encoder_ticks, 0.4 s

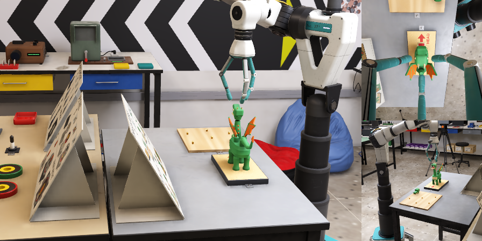R joints 117 27 -107 123 108 -74 -32, 450 -11 253, 0 0 -100, -52 86 0, 49, tips 0 -31 200, 27 15 199, -27 15 199. Torso joints 448. Base. Camera 1732 1241 709, -61 -74 -29, -78 63 3
3382,2361,830,3444,3277,1201,1684,49,0,-31,200,27,15,199,-27,15,199,448,0,0,2048

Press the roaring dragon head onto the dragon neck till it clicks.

3363,2364,810,3462,3233,1225,1706,49,0,-31,200,27,16,199,-27,16,200,448,0,0,2048
